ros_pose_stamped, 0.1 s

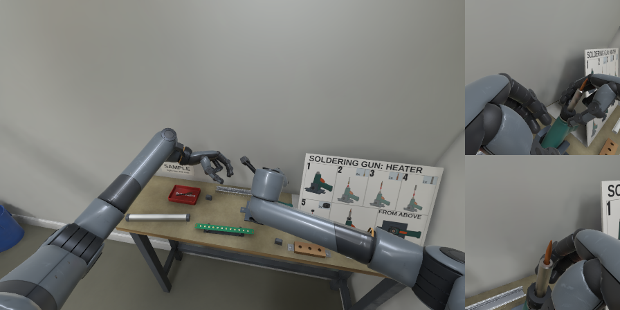R 647 -3 165, 33 34 -88, 71 -70 0, 43, tips 17 17 124, 26 76 125, 6 77 125, -13 40 66. L 626 133 205, -40 -72 -57, -87 49 -1, 28, tips 17 -25 124, 25 -69 125, 6 -69 125, -13 -40 66. Base. Camera 134 16 708, 76 14 -63, 18 -98 0
right_pose: {position: {x: 0.6466, y: -0.0031, z: 0.1655}, orientation: {x: -0.895, y: -0.375, z: -0.222, w: 0.095}}
right_gripper: {position: 0.0430}
right_thumb: {thumb_x: 0.0170, thumb_y: 0.0168, thumb_z: 0.1238}
right_index: {index_x: 0.0262, index_y: 0.0760, index_z: 0.1246}
right_middle: {middle_x: 0.0056, middle_y: 0.0767, middle_z: 0.1246}
right_ring: {ring_x: -0.0131, ring_y: 0.0399, ring_z: 0.0660}
left_pose: {position: {x: 0.6257, y: 0.1331, z: 0.2052}, orientation: {x: 0.445, y: -0.766, z: 0.237, w: 0.398}}
left_gripper: {position: 0.0276}
left_thumb: {thumb_x: 0.0167, thumb_y: -0.0247, thumb_z: 0.1236}
left_index: {index_x: 0.0255, index_y: -0.0686, index_z: 0.1247}
left_middle: {middle_x: 0.0056, middle_y: -0.0689, middle_z: 0.1247}
left_ring: {ring_x: -0.0131, ring_y: -0.0401, ring_z: 0.0665}
base: {forward: 0.0000, left: 0.0000, turn_left: 0.000}

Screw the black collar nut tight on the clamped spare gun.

right_pose: {position: {x: 0.6463, y: -0.0036, z: 0.1673}, orientation: {x: -0.892, y: -0.381, z: -0.221, w: 0.097}}
right_gripper: {position: 0.0429}
right_thumb: {thumb_x: 0.0169, thumb_y: 0.0170, thumb_z: 0.1238}
right_index: {index_x: 0.0266, index_y: 0.0760, index_z: 0.1246}
right_middle: {middle_x: 0.0056, middle_y: 0.0772, middle_z: 0.1243}
right_ring: {ring_x: -0.0131, ring_y: 0.0399, ring_z: 0.0664}
left_gripper: {position: 0.0275}
left_thumb: {thumb_x: 0.0168, thumb_y: -0.0246, thumb_z: 0.1236}
left_middle: {middle_x: 0.0056, middle_y: -0.0684, middle_z: 0.1246}
left_ring: {ring_x: -0.0133, ring_y: -0.0398, ring_z: 0.0660}
